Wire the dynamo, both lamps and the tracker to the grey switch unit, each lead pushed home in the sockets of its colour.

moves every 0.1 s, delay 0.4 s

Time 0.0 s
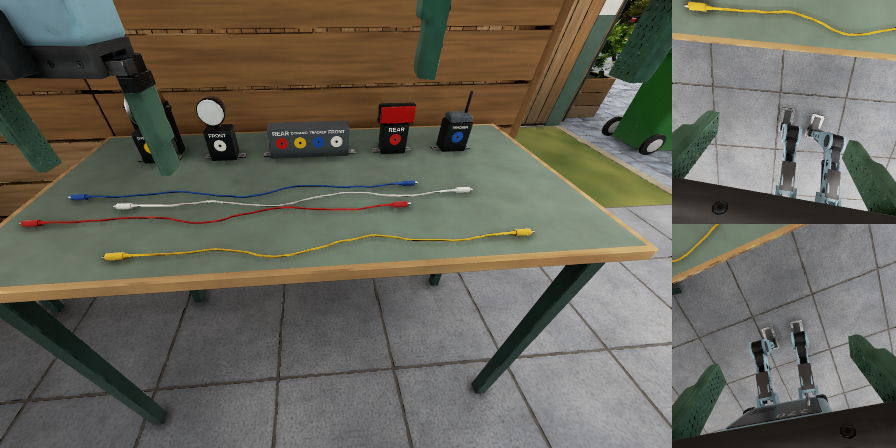C542 R528513294500600500600500492110e588495265 L444537308500600499600500494110e383506268

hold
R500498500 L500498500e500503503
R500492499e500492498 L500492500e500508509
R500485499e499485497 L500485500e501507513
R500479499501500500500e499479496 L499479499501500500500e503502512
R500475499e497477495 L500474499e504495510
R500473499e496477496 L500473499e505488505
R500476500e497478496 L500476500e503482501
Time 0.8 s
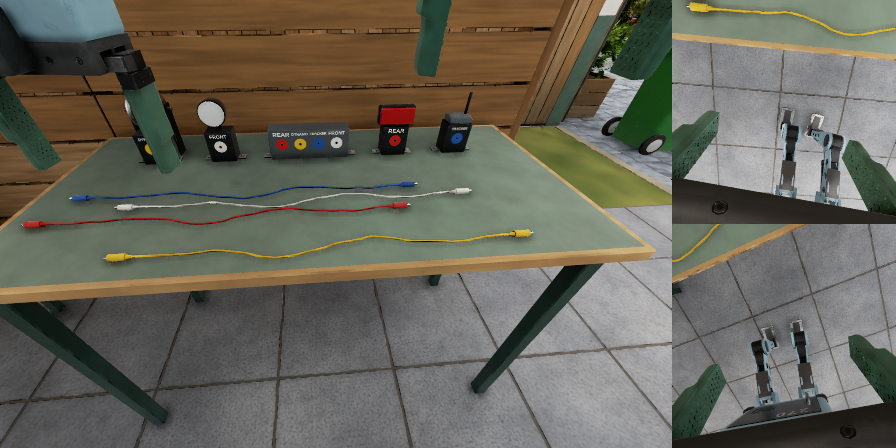C542 R528513295500600500600500492110e588495265 L444537308500600499600500494110e383510270

R500478500e498478497 L500479500e501479498
R500478499e498478496 L500478500e501477497
R500479499e499479496 L500479500e501479497
R500479500e498479497 L500479499e501479497
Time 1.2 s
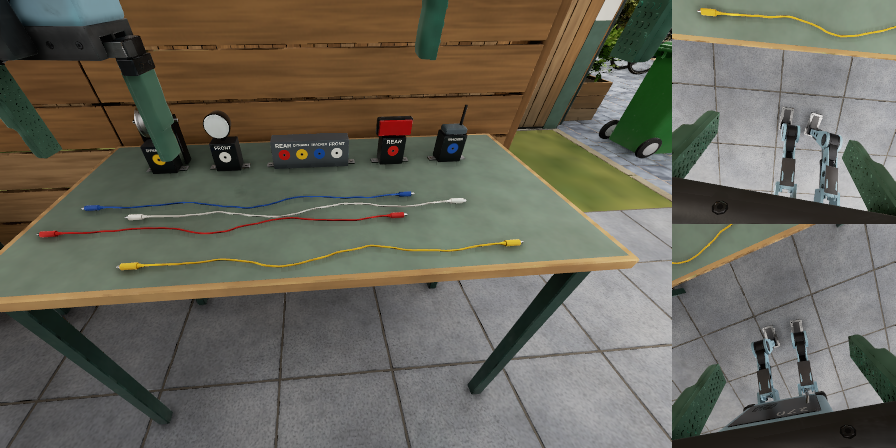C542 R528511297500600501600500492110e587495266 L444534311500600500600500493110e385517277

R499478500501500500500e498478496 L500478500501500500500e501478497
R499479500e498478496 L500478500e502478496
R500480500e498480496 L500480500e502479497
R501481501e498481497 L500482500e502481497
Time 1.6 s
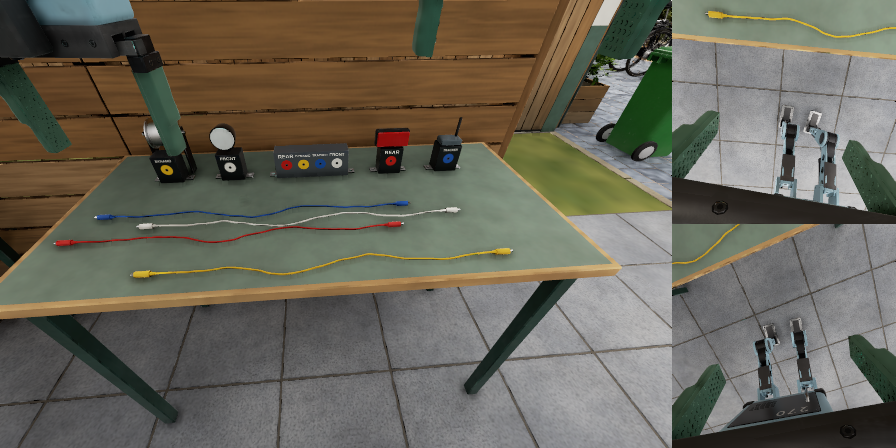C542 R528511300500600501600500492110e587495268 L444535314500600500600500493110e386517279

R501485502499500500500e499482496 L500485501499500500500e502482496
R500492502e500484497 L500491502e501484496
R500500503499500500500 L500500502499500500500
L500503502499500500500
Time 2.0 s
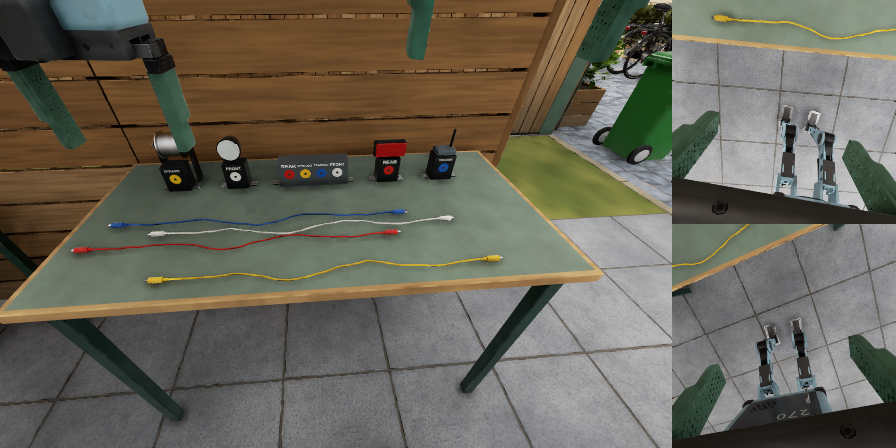C542 R528513304500600501600500493110e586497271 L445536318500600501600500493110e387519282

L500503501
hold
hold
R500499499500500500500
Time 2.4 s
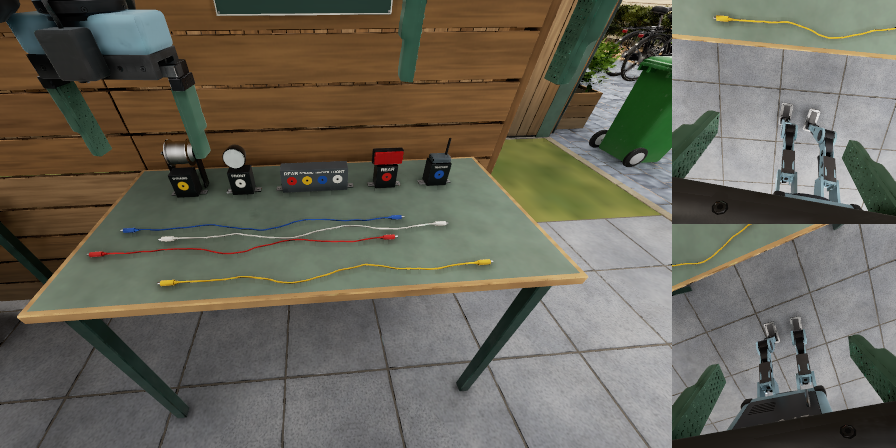C542 R529518310500600500600500493110e586498274 L445542324500600499600500493110e388520285

B505500501
B516500504
B529501508
B540502511
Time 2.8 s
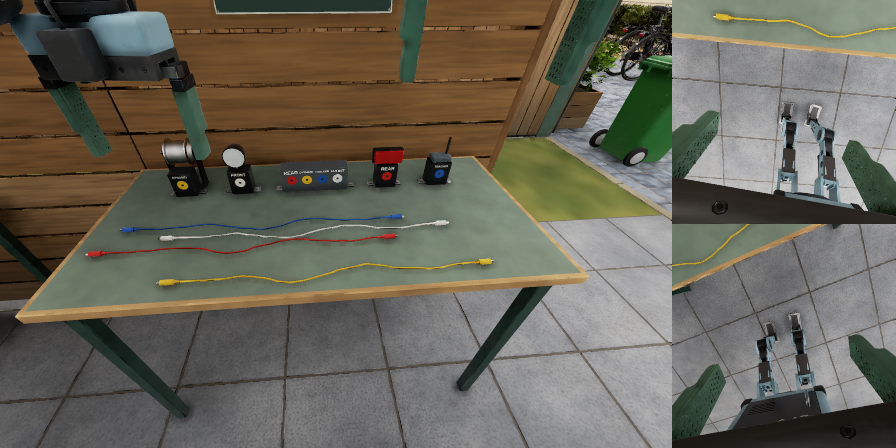C542 R529518310500600500600500493110e586499275 L445541324499600499600500493110e388521286

B550502513
B557502515
R500499501 B562502516
B565503517
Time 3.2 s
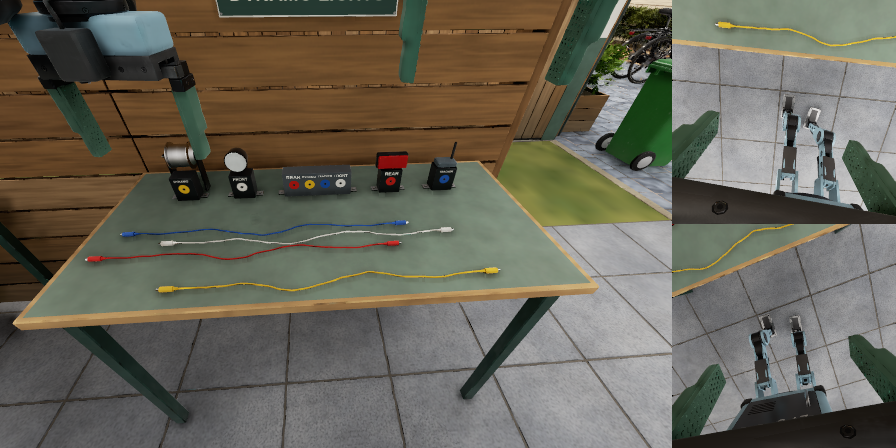C542 R529517310500600500600500493110e586499273 L445541324499600500600501493110e388521285

B565503517
B563503517
B559502516
B552502514
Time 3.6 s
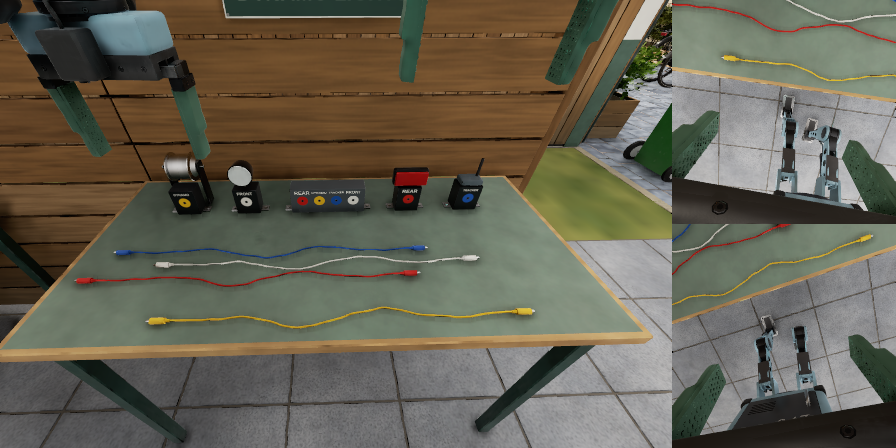C542 R529518310500600500600500493110e586499271 L445541324499600499600500493110e388521283

B543501511
B533501509
B521501506
B509500502
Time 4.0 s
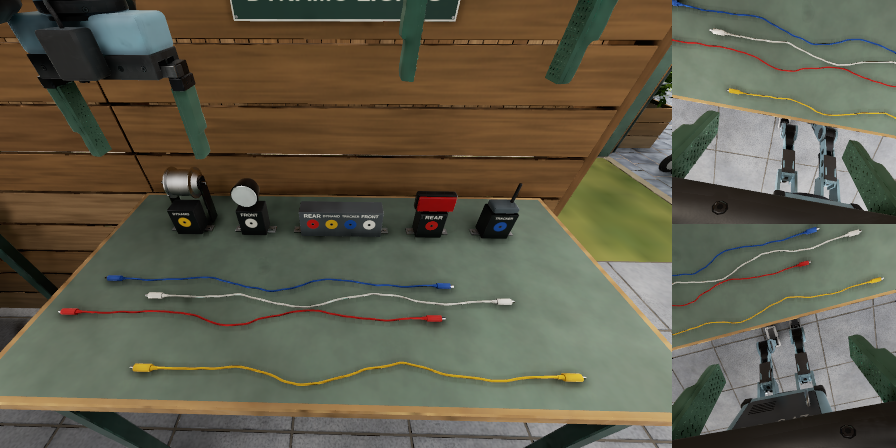C542 R529518310500600500600500493110e586499270 L445541324500600499600500493110e388520283

hold
hold
hold
hold
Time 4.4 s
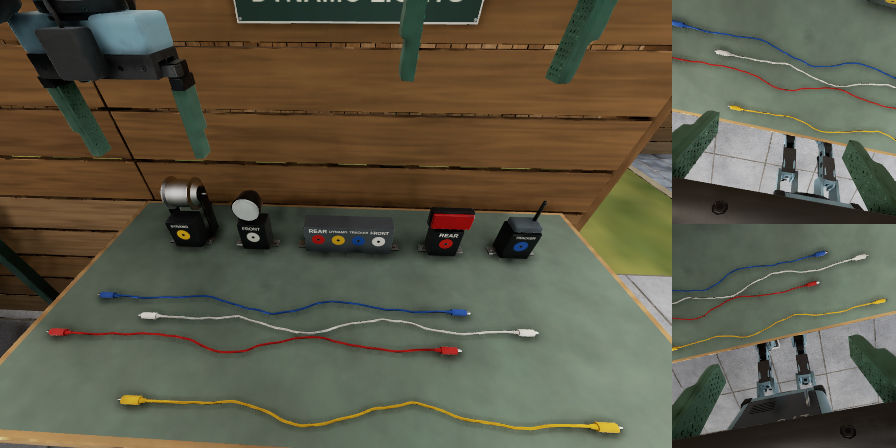C542 R529518310500600499600500493110e586498273 L445541324500600499600500493110e388520284

hold
hold
hold
R504506500501503499460e505498496 L498506500501496501460e496498496
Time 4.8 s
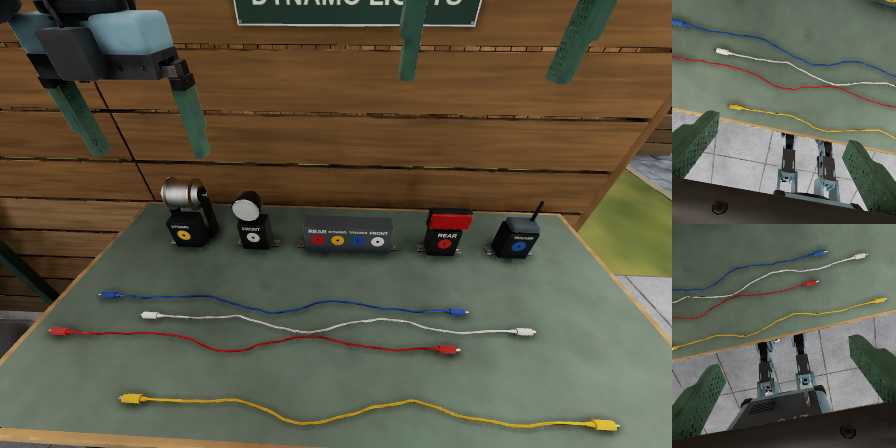C542 R529517310500600500600500493110e586499275 L445541324499600499600500493110e388521286

R508516502502507498460e512497492 L494513501502492502460e491495491
R516530503503513497460e521503492 L489524502503486503460e486495487
R523540503504519496460e527509493 L486531502505480504460e484495484
R529550505505524495460e530515495 L484538502506477504460e485501486
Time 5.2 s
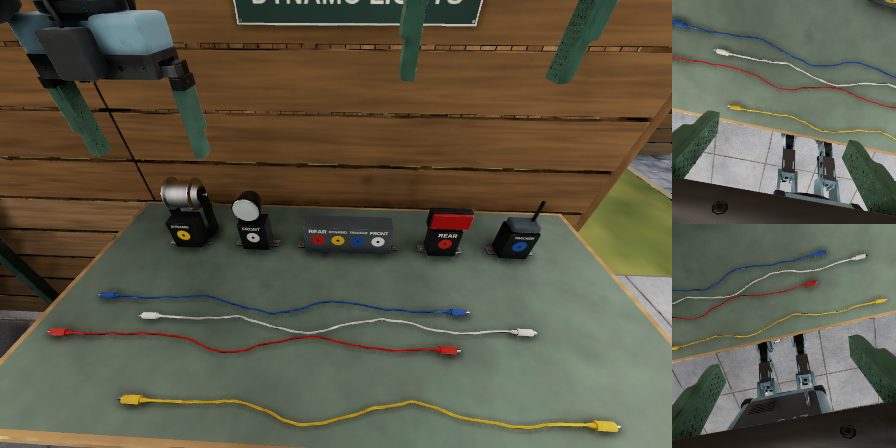C542 R529518310500600500600500492110e586499274 L445541324499600499600501494110e388520285

R531554505506526494468e528516495 L483537502506476504465e486505489
R532556505506526494500e526517495 L482539502506476505500
R532556505506526494500e523517496 L481539502506476505500
R532555504506526494500e519516497 L482538502506476505500
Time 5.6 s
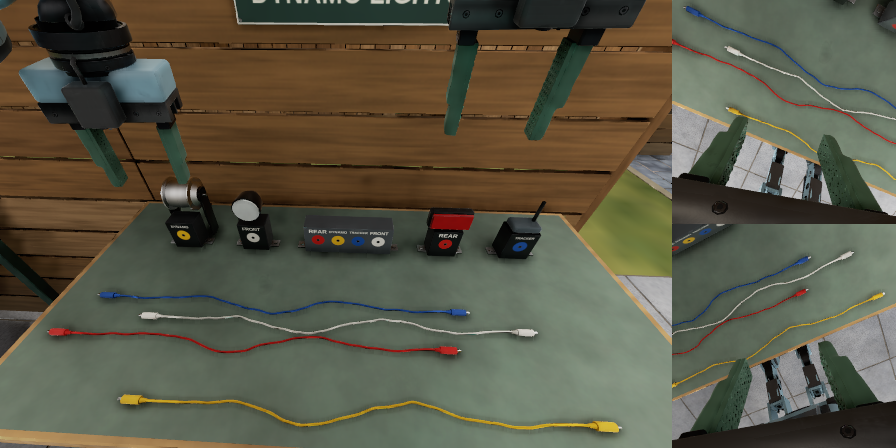C542 R537532311506600504595495470053e594500271 L440553324494600504598506518056e383518280

R532556504505526494500 L482538502506476505500
R532557504505524495500 L481542502505476505500
R532557504505522495500 L480543502506476504500
R533557504505521495500 L478546501506476504500
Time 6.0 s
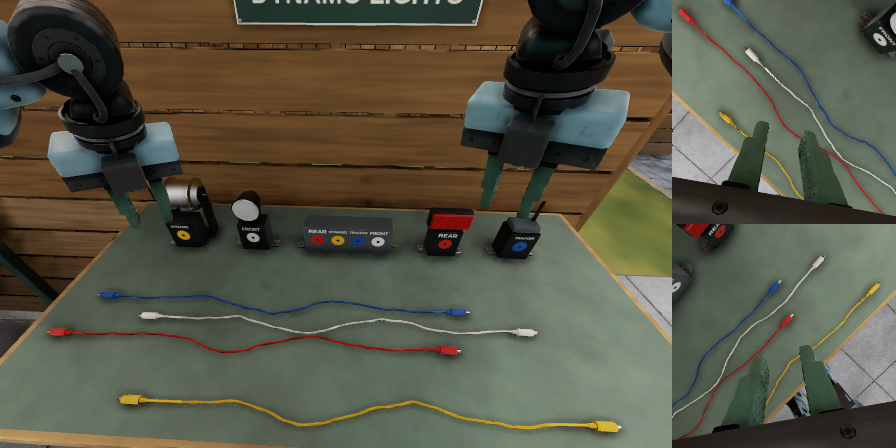C542 R551556313518598508576491435028e605507269 L432570325484598510585509552028e377522277

R533557504505521495500 L477549501506476505500
R532557504505521495500 L478550501506476505500
R532557504505521496500 L478549501506476505500
R529552503505521496500 L480543501506477505500
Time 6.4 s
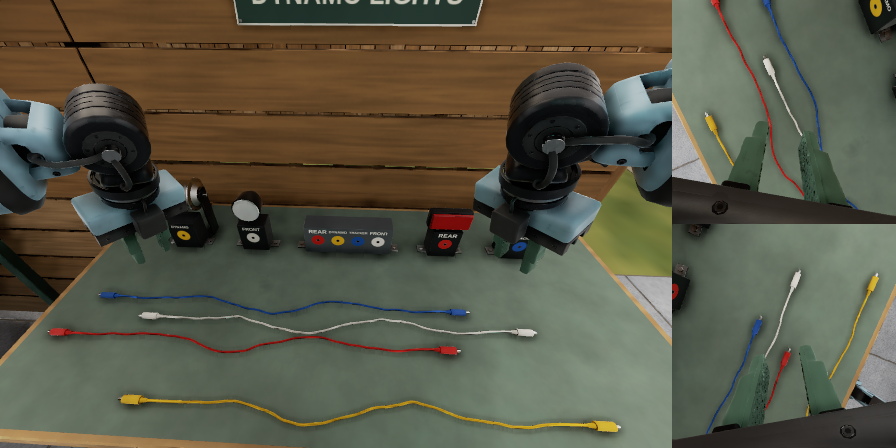C542 R564581314529595507548492413028e612517269 L423588326473596510560508579028e375529277

R526546502504519496500 L482536501505479504500
R523540501503513497500 L484532501504486502500
R520534501502508498500e502514501 L484530501502493501500
R515526500502504499500 L487523500501497501500
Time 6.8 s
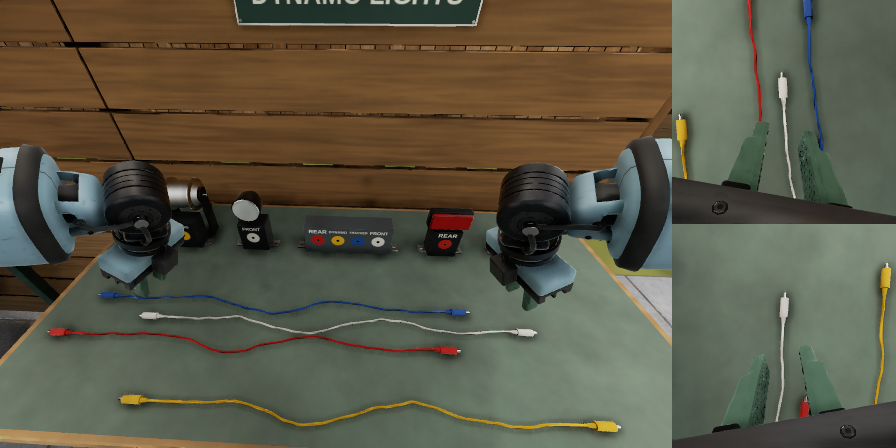C542 R579606315537593503518496402028e616529271 L414609326463592507528504596028e373538278

R510517500501502499500 L491515501500498501500
R506509500 L495507500500499500500
hold
hold
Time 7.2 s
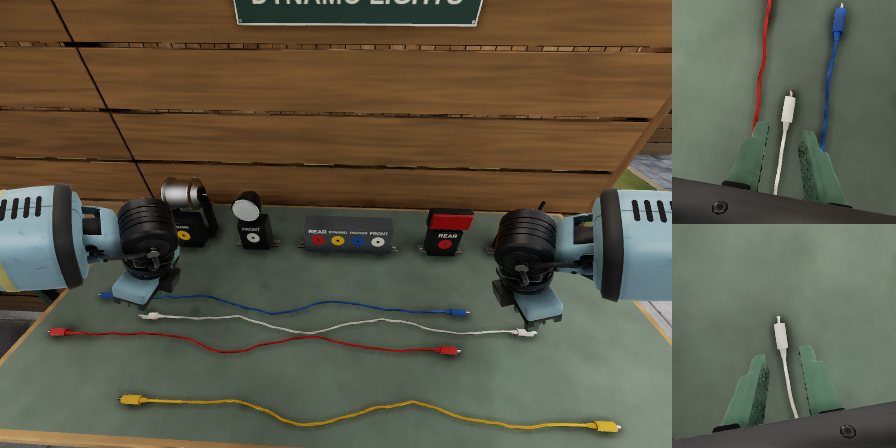C542 R588622316542591499499500400028e618538272 L407623327458591504510500599028e373545279

hold
R501504500500501500500 L498505502500499500500
R503510501500502500500 L495510504500498500500
R505517502500503500500 L492516505500498500500
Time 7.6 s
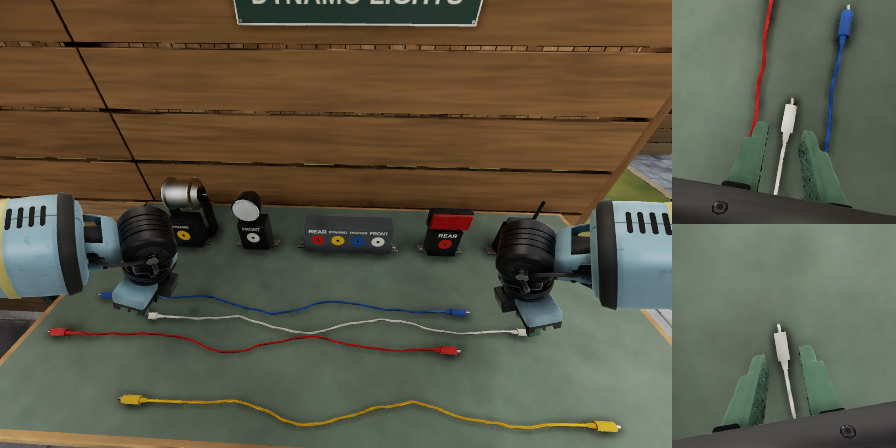C542 R590626316542591499498500400028e618540272 L405626327458591504509500600028e373547279

R505519502500503500500 L491520505500497500500
R504518501 L493520504
R503514501 L496516502
R502509500 L498509501
R501504500 L499505500
